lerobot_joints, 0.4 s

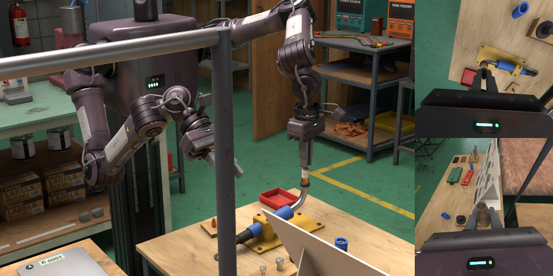R joints 30 8 -4 106 -50 -76 -127, 658 -160 275, 80 9 -59, 11 -99 0, 25. L joints 113 27 -120 84 -73 22 -22, 556 164 186, 0 0 -100, 23 -97 0, 10. Torso joints 755. Base. Camera 1532 -836 756, -77 54 -34, 59 81 -4
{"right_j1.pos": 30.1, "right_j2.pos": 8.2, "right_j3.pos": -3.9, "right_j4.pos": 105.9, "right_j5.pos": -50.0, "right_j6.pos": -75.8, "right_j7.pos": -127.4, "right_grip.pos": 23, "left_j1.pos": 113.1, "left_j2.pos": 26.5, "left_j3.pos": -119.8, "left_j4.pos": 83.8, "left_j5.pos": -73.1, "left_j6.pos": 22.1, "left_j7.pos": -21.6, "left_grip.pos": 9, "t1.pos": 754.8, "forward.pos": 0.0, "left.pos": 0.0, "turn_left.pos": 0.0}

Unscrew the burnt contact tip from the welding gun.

{"right_j1.pos": 30.1, "right_j2.pos": 8.4, "right_j3.pos": -4.0, "right_j4.pos": 105.9, "right_j5.pos": -49.8, "right_j6.pos": -75.7, "right_j7.pos": -127.4, "right_grip.pos": 0, "left_j1.pos": 112.8, "left_j2.pos": 26.6, "left_j3.pos": -119.4, "left_j4.pos": 83.7, "left_j5.pos": -73.4, "left_j6.pos": 21.9, "left_j7.pos": 27.0, "left_grip.pos": 0, "t1.pos": 756.0, "forward.pos": 0.1, "left.pos": -0.1, "turn_left.pos": 0.0}
